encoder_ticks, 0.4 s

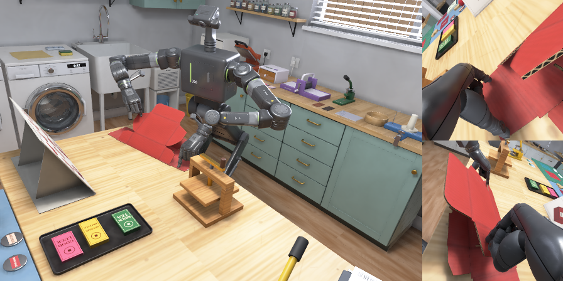R joints 72 60 -68 115 100 -55 -7, 416 -131 897, -18 23 -96, 53 84 11, 0, tips 21 44 80, 17 46 124, 6 44 75, -10 40 66, -22 39 60. L joints 61 59 -72 117 41 -60 50, 480 217 794, 2 0 -100, -97 23 -2, 66, tips 12 11 123, 15 -98 126, 6 -44 65, -10 -42 58, -22 -42 53. Torso joints 230. Base. Camera 1471 888 1522, -77 -44 -46, -53 84 10
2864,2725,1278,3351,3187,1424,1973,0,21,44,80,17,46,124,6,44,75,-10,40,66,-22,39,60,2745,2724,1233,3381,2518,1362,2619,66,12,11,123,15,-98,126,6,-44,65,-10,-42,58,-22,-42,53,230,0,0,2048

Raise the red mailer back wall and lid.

2961,2608,1291,3145,3257,1291,1892,0,21,44,80,16,49,125,6,43,75,-10,40,66,-22,39,60,2728,2724,1225,3374,2500,1376,2627,51,15,-9,127,16,-84,128,6,-44,64,-10,-43,57,-21,-42,52,230,0,0,2048
